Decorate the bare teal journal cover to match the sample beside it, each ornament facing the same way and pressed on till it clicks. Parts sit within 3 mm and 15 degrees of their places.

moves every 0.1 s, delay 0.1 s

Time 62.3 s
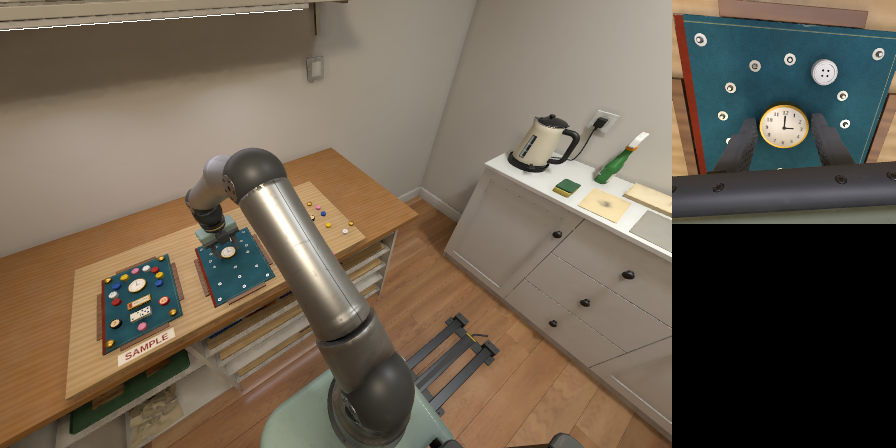C546 R408672378500600500573500568053e467563331

R500491500
R500492499
R500496500
R500499500
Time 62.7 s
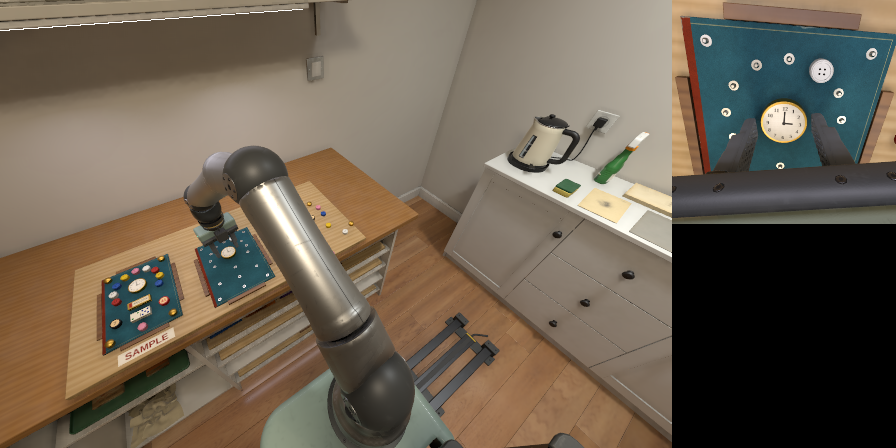C546 R408669378500600500573500568053e468562330

hold
R500500500500500500460
R500500500500500500460
R500500500500500500460
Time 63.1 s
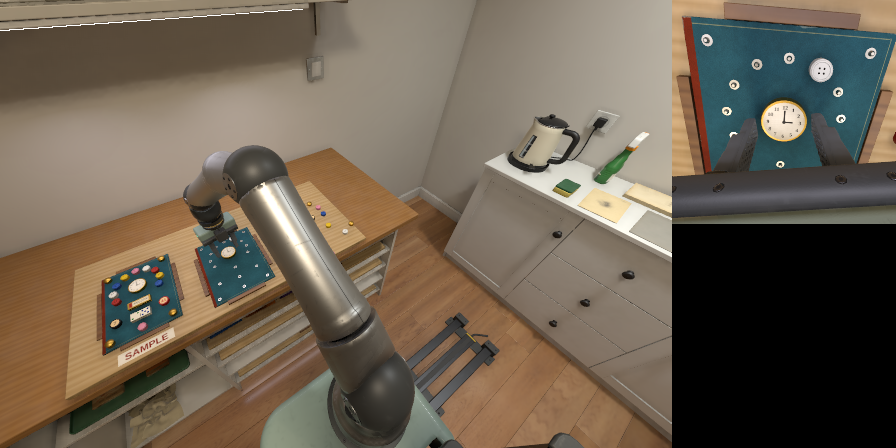C546 R408668378500600500573500568048e468561330

R500500500500500500483
hold
hold
R500501500
R500505500
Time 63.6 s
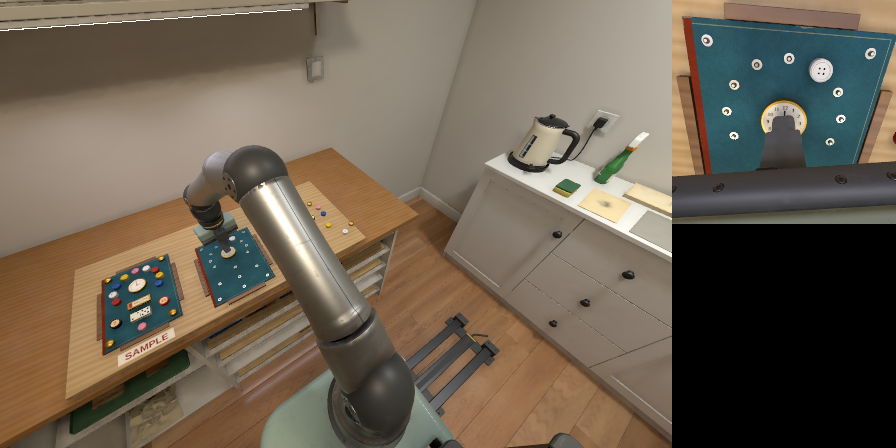C546 R408668378500600500573500568000e468561330

R500509500
R500510500
R500510500
R500511500
